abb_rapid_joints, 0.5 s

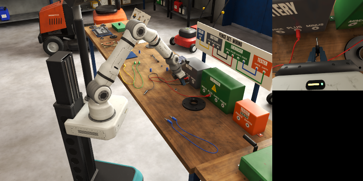R joints -48 36 103 -19 17 29, 493 454 905, 34 25 -91, 59 -81 1, 13. Torso joints 495. Base. Camera 608 -1095 1801, -24 82 -53, 96 26 -5
MoveAbsJ [-48.3,36.3,103.5,-18.8,16.7,28.8], vmax, fine, tool0;
g_MoveTo 12.8;
Set_torso [494.7];
Set_base [0.0,0.0,0.0];

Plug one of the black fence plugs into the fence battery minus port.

MoveAbsJ [-47.9,37.8,100.7,-17.0,17.6,26.0], vmax, fine, tool0;
g_MoveTo 0.0;
Set_base [0.2,0.0,0.0];
